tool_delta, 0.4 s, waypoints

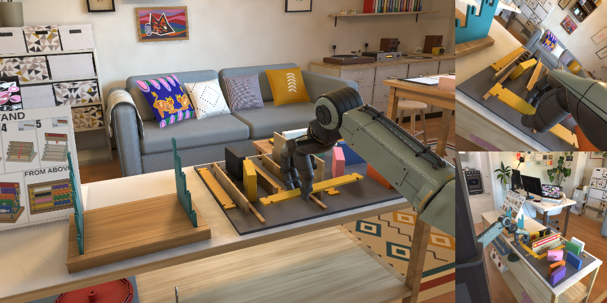R 158 392 778, 6 100 6, -33 -4 94, 26, tips 20 29 149, 31 74 150, 8 75 150, -13 52 67. Base. Camera 469, -1 35 94, 100 4 0

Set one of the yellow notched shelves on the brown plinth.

R632466457500503501485t501514497i499494498m500494498r500500500 B500500500
